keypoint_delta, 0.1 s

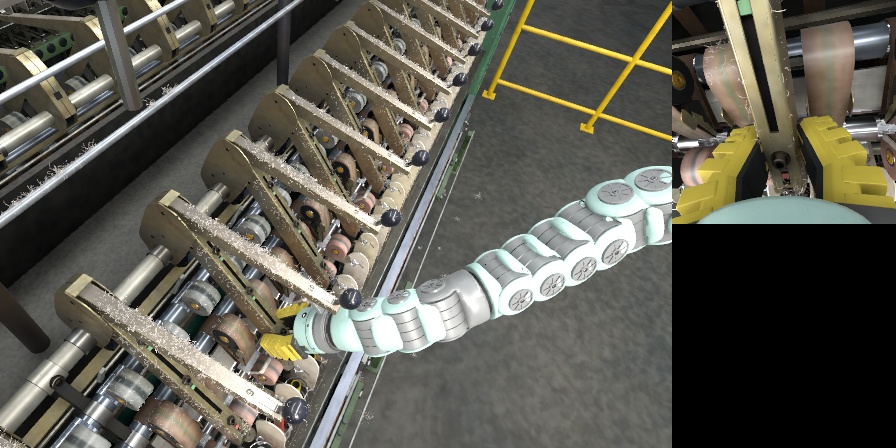R -18 661 321, -75 63 22, 34 7 94, 20. Camera 1879, 9 76 64, 99 -12 0

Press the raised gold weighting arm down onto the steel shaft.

R498504501493497482503500513
